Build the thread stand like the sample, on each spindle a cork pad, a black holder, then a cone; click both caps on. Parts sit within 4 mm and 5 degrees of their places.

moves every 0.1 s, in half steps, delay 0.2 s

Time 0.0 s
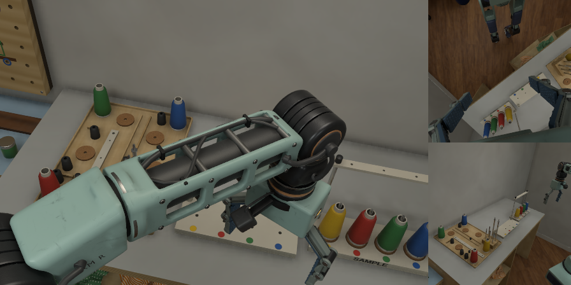C546 R531659343501600501418500557138e458593293

hold
B503501505
B510505517
B521511532
B530516546
B537521559
B541523566
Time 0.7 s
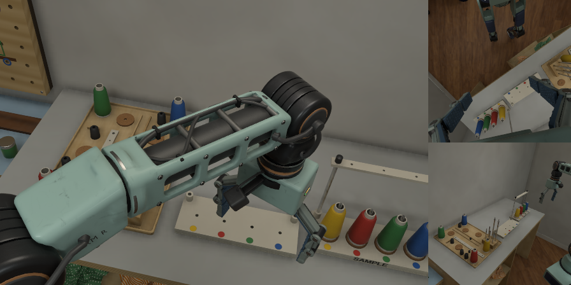C546 R527659356501600501414500551138e458593299

B543524568
B542524568
B538522562
B532518553
B524513540
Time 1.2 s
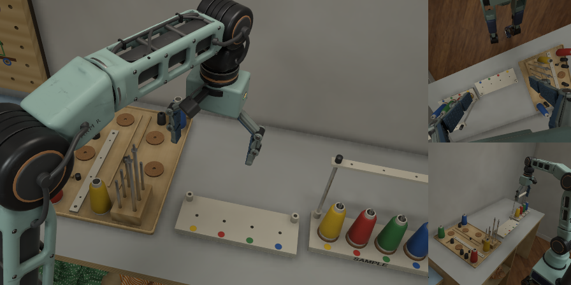C546 R504659402500600500404500528138e452593328

B515508525
B506503509
hold
hold
hold
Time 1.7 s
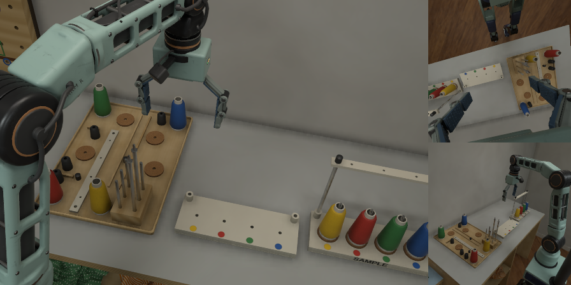C546 R490659419501600500402501518138e445593343

hold
hold
R489490509500502500488
R476484518500504500466
R461496529500504500500
R451516538498506500460
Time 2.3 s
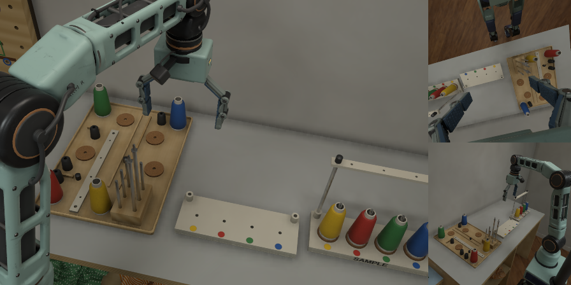C546 R490658419500600501402500519138e445593343

R444536545498508500460
R437554551500510500460
R440568547500510500460
R448580540500508500460
R459590533500506502460
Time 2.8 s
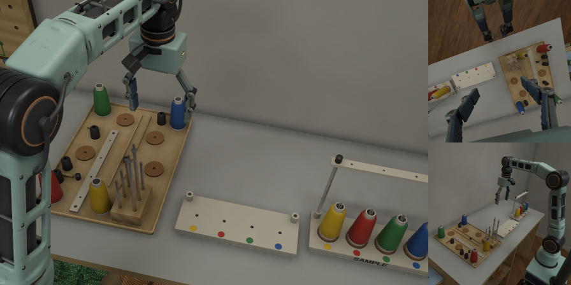C546 R476664430501600500403501525101e444594348

R464598527502504502460
R474600522502502500471
R481602514502502500484
R489596509
R494584503
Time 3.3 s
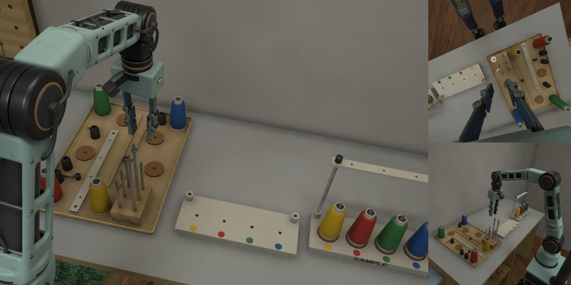C546 R465689438500600499405500530029e443597357

R496560502
R498540500500502500500
R500518500
R500506500500500500500
hold
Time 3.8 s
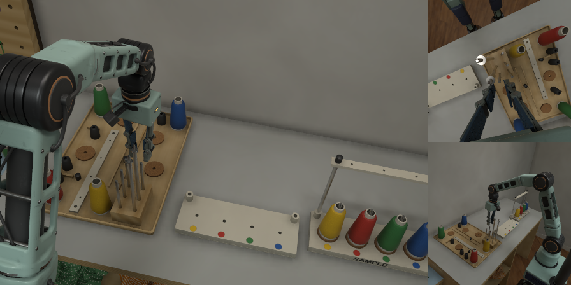C546 R463709440500600500405500531027e444601364

hold
R500510498
R500524498
R498532500
R498532500
R498528500
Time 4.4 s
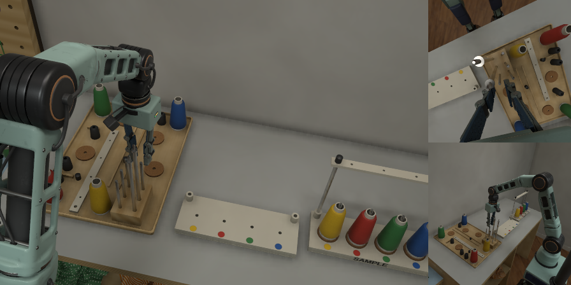C546 R463712440500600500405500531027e444601365

R500522500
R500512500
hold
R500500500
R500500500500500500473
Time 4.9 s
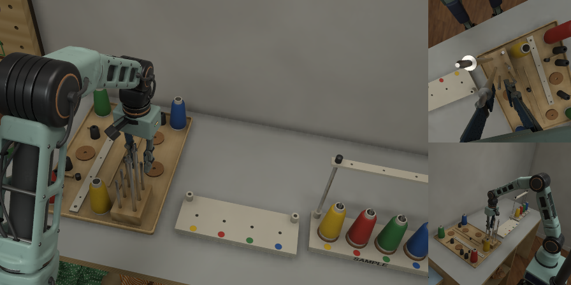C546 R463719440500600499405500531027e445603367

hold
hold
hold
hold
hold
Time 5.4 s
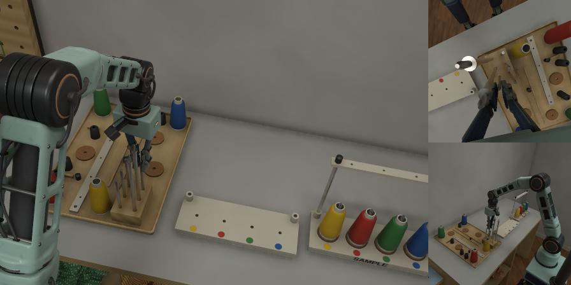C546 R463719440500600499405500531008e445603367

hold
hold
R500480500
R500458500
R500444500
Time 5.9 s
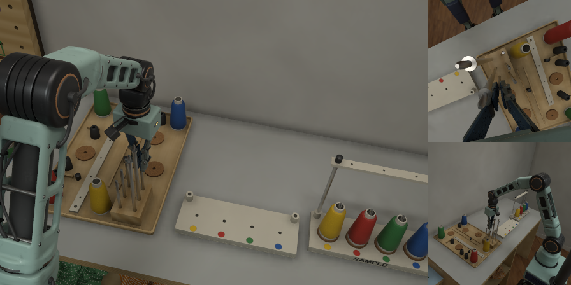C546 R463719440500600499405500531007e445603367

R504442500
R516446497
R533456491
R549472486500502500500
R564488481
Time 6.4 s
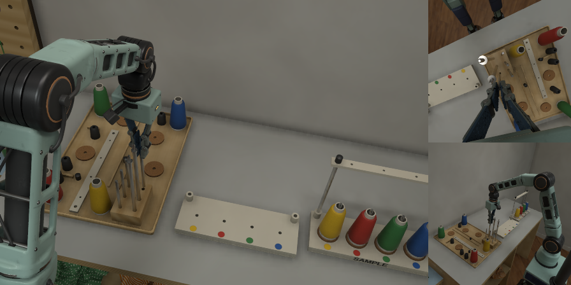C546 R464706439500600500405500531007e444600362

R576500478500502500500
R586504477
R597506474500502500500
R603506473
R603504471500502498500
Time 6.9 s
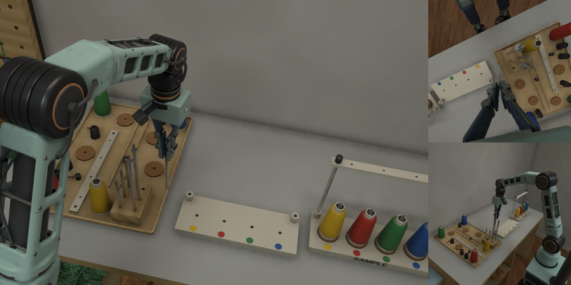C546 R483702434500600500406500533007e449600360

R605504471500504498500
R605506473
R607506471500502500500
R603506471
R605504471500504498500
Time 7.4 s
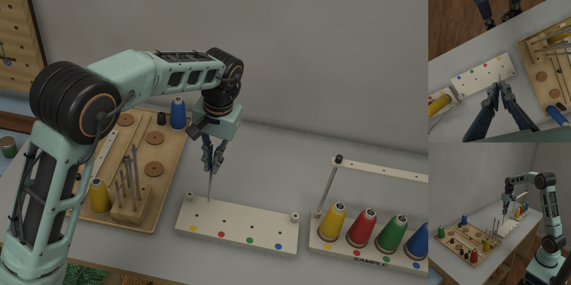C546 R511704427500600500406500535007e460604363

R601506472
R597506474
R584504477500502498500
R570504482
R557508485
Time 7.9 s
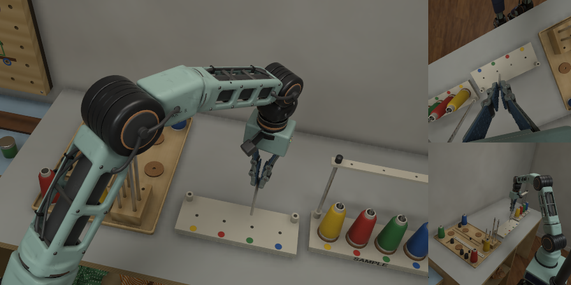C546 R539705419499600499407500537007e474612366

R553512486500502500500
R541518489
R527520494
R510512497
hold
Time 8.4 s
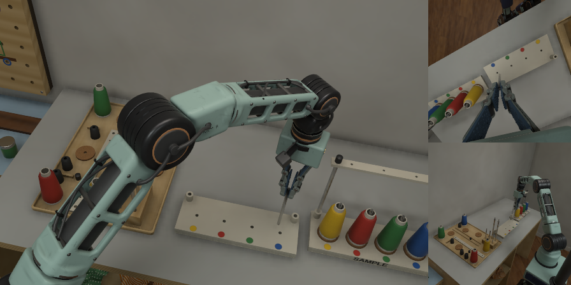C546 R555708415499600499408500538007e485620367

hold
hold
R499510494
R497518488
R499518492
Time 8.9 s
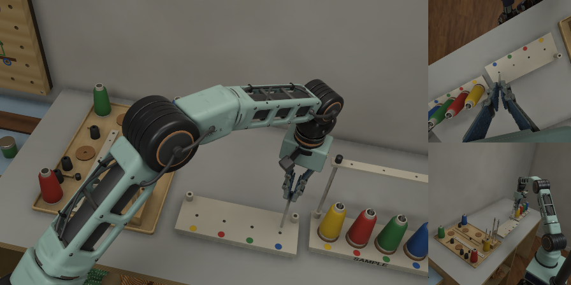C546 R557710415500600499408500538007e486620367

R500514500
R500516502
R502516502
R502512502
R502508502
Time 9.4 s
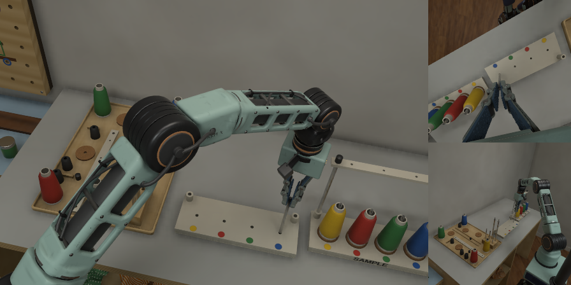C546 R556714414500600499408500538007e486621367

R500504500
hold
hold
hold
hold
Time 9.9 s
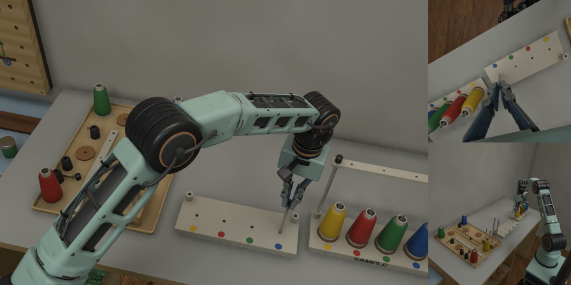C546 R557716414500600499408500538007e487621368

hold
hold
hold
R500512498
R498522498500500500510
R498518500500500500507
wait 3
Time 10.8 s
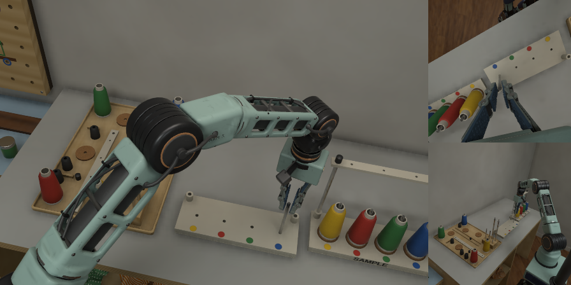C546 R557719414500600499408500538014e487622368

hold
R500478500500500500510
R498456502500500500512
R487448507
R471452514
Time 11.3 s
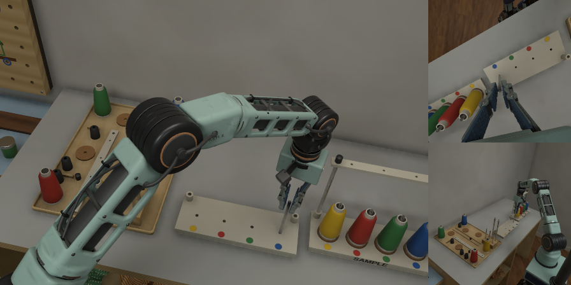C546 R556718414500600499408500538014e487622368

R454470520500502500500
R444484525
R431494532500502500500
R421498537
R410498543498502500500
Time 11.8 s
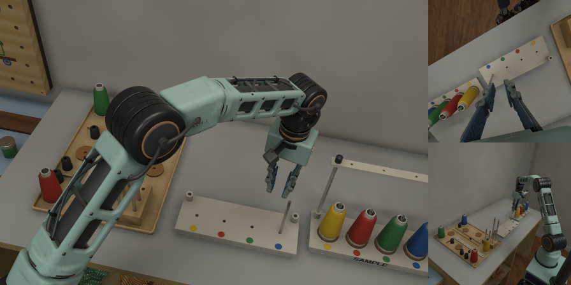C546 R547708418500600500408500539026e479615367

R406498544498504502500
R404500544500504502500
R404500544500502500497
R400498544500502500500
R398498544500504500500
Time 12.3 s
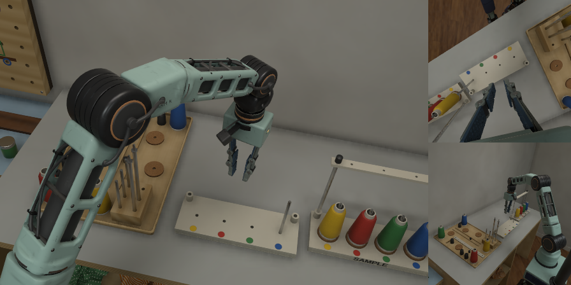C546 R520707430500600499409501542026e464608368

R403498536
R399498532500502502500
R397498525500504502500
R396498521
R396498515502502500500
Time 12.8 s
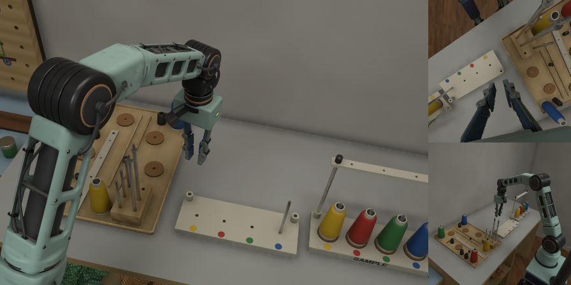C546 R495707440500600499410501544023e454605369

R397498507502502500503
R408500498500502500500
R420500497500502500500
R432504494500502502500
R444508495500502502500
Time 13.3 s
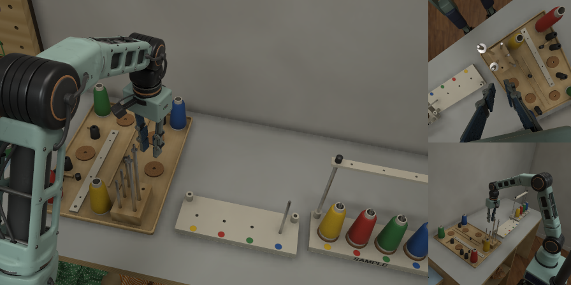C546 R467706442501600500411501546026e444601365

R458516496
R474518498
R488514497
hold
hold
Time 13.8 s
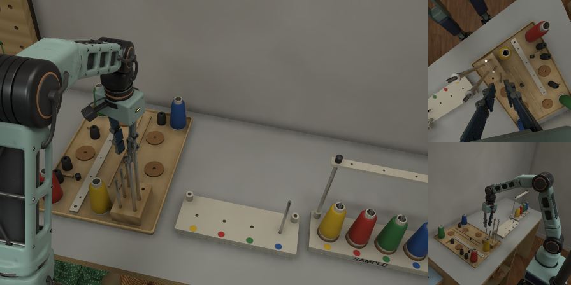C546 R454709441500600500412500548026e439600364

hold
R500512500
R500524502
R500532502
R500532500
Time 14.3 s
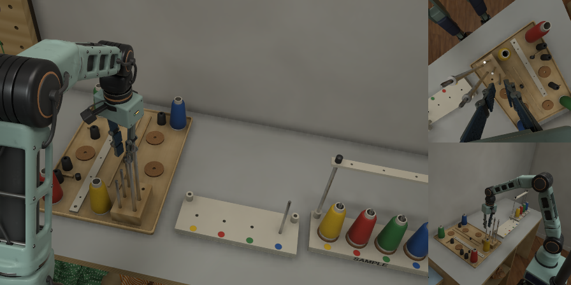C546 R453712441500600500412500548026e439601364

R500528500
R500522500
R500514500
hold
hold
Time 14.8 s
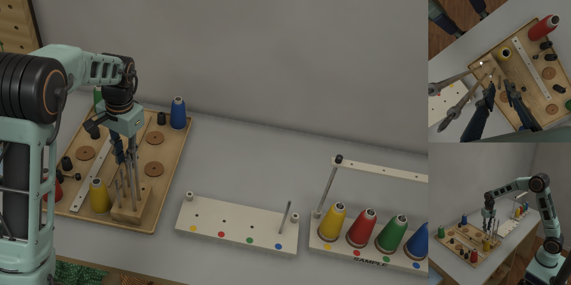C546 R453719441500600500412500548026e440603368

R500498500500500500474
hold
R500500500
hold
hold
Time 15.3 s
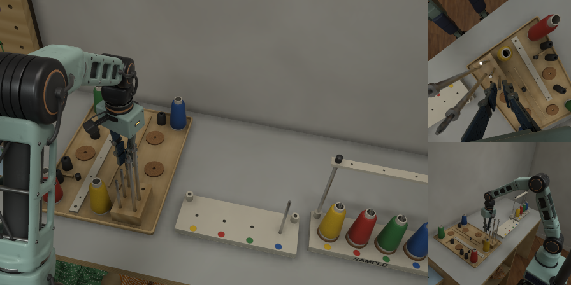C546 R453719441500600500412500548011e440603368

hold
hold
hold
R500482500
R500462500
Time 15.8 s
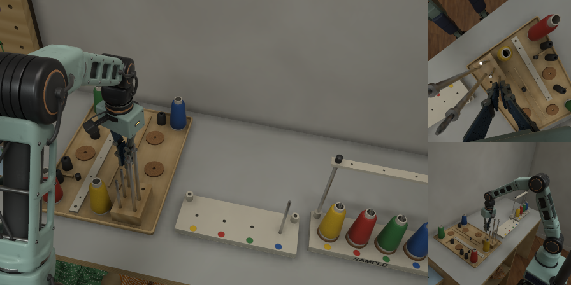C546 R453719441500600500412500548007e440603368

R500448500
R502442500
R514446501
R528454500
R546470500500502500500
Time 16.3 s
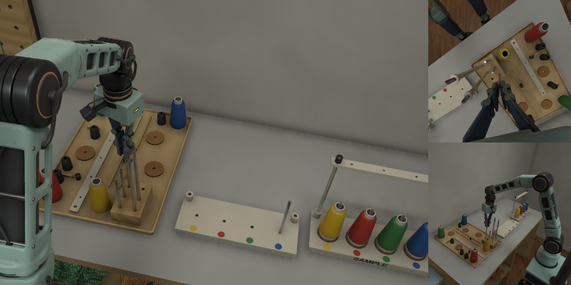C546 R453707441500600500412500548007e439600363

R560486501
R572498500
R580502499500502500500
R591504496
R601506491500502500500
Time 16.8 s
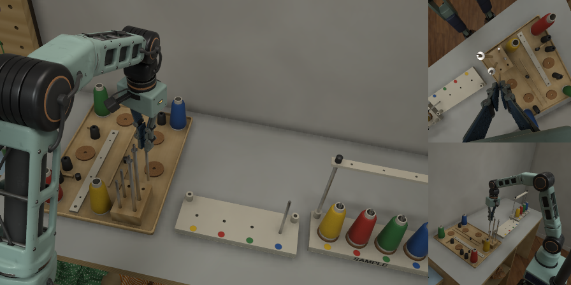C546 R469702441500600500413500549007e443600363

R602506487500502500500
R602506481500502498500
R601504474500502498500
R599504470500502498500
R595504464
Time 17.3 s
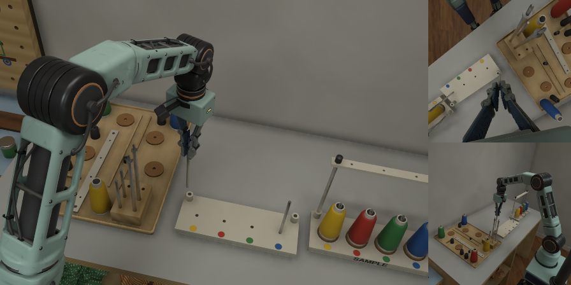C546 R496703438500600500414500550007e453604367

R592506460500502500500
R590506455500504500500
R584506455
R570504460
R555504467
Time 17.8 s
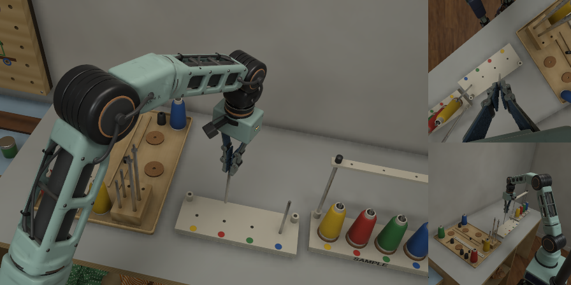C546 R522705427500600499415500552007e464607367

R549508470500502498500
R545512472
R534516479
R519518488
R506512495
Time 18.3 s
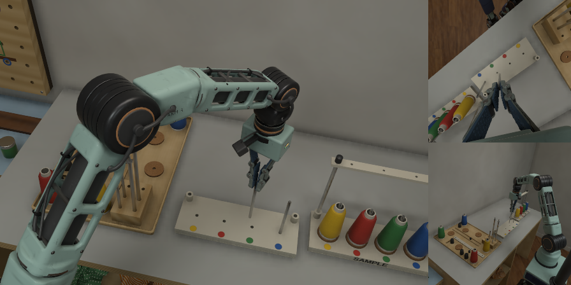C546 R537707419500600500415500553007e471610366

R502504498
hold
R500500500
R498502500
R496510498
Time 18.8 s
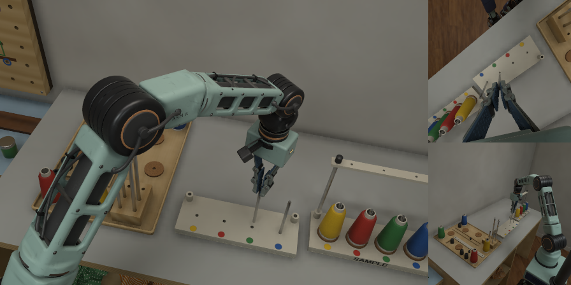C546 R538710418501600500415501553007e473611366

R494518496
R496520496
R500516500
R502514502
R502514502
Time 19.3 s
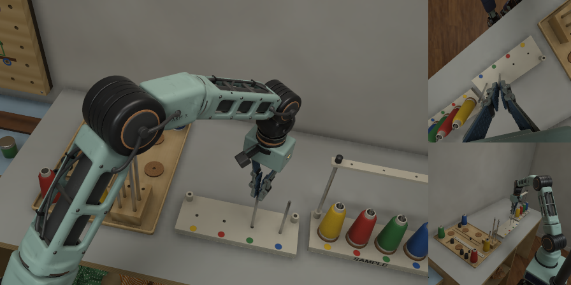C546 R538713417501600500415501553007e473611366

R500512500
R500510500
hold
hold
hold
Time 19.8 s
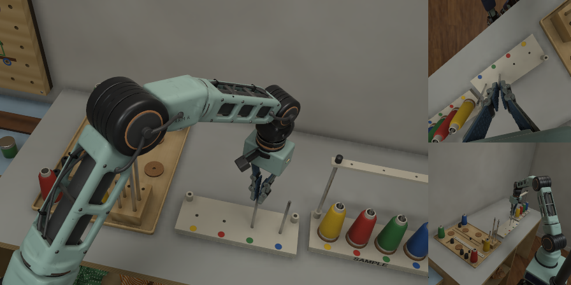C546 R538717417501600500415501553007e474612367

R500510500500500502500
R500522500500500502510
R500518500500500502507
R500506500500500500500
hold
hold
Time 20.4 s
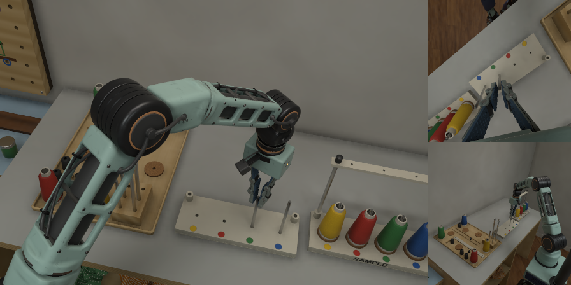C546 R538720417499600499415500553014e475614368

hold
hold
hold
hold
R500476500500500500511
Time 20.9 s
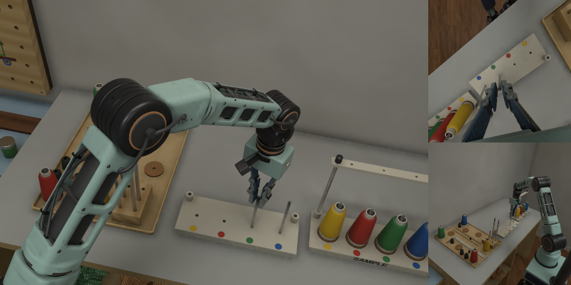C546 R538720417500600499415500553014e475614368

R498450500500500500512
R484430499500502500500
R466422495500504500500
R442428493500506500500
R423440489500510500500
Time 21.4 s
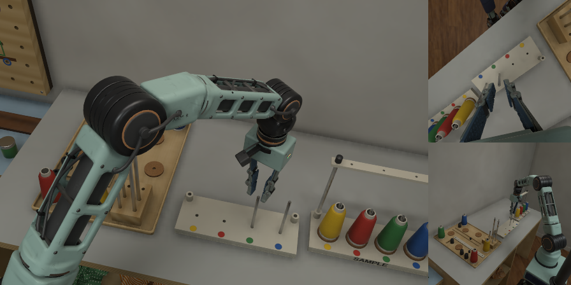C546 R537710417500600500416500554026e472610365

R413452489502512498500
R407460488502510498500
R399462487500510500500
R397462487500512500500
R399462489500512500500
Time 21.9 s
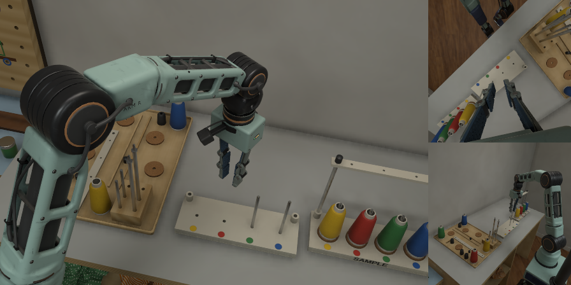C546 R516695414502600502420500561026e456598353

R398462491500512500497
R396462495500512500500
R398464501500512500500
R397462509502514500500
R398462517502514500500
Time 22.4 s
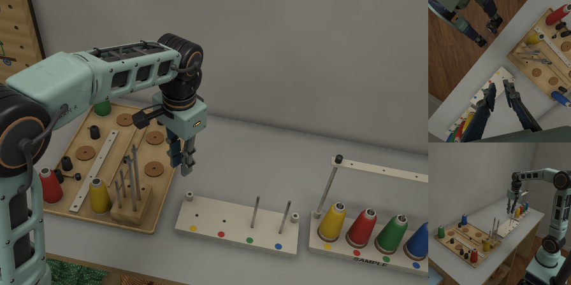C546 R485683411503600503429501570023e441591334

R401468530500512498500
R408482540500512498503
R422524542500510500500
R439566535502508500500
R460596525
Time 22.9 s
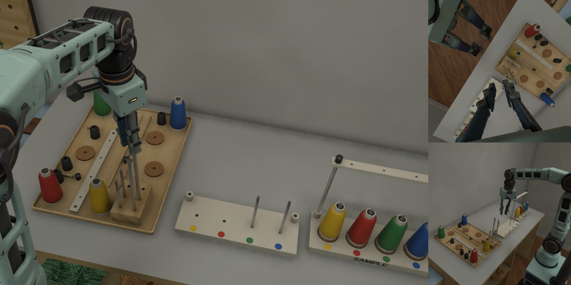C546 R460675417506600503437501578023e437591330

R477606514502502502500
R490600505
R496592502
R498566502
R500544500
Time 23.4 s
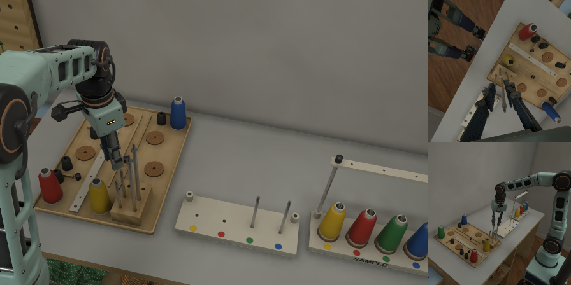C546 R450702423506600503440501580026e438593343

R500520500
hold
hold
R500512500
R500524500
